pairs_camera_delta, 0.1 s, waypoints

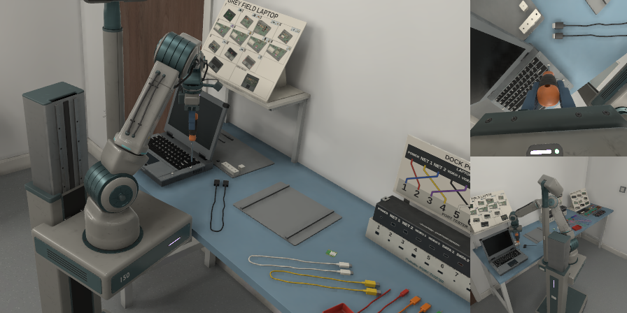R -148 -113 1838, -5 87 48, 3 48 -87, 31. Base. Camera 1013, 8 -87 -48

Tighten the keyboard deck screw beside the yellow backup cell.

position x=+0 y=+8 z=+5 rotation rx=+0.1 ry=+0.4 rz=+0.1 grip=-10 | base forward=+0 left=+0 turn_left=+0.0
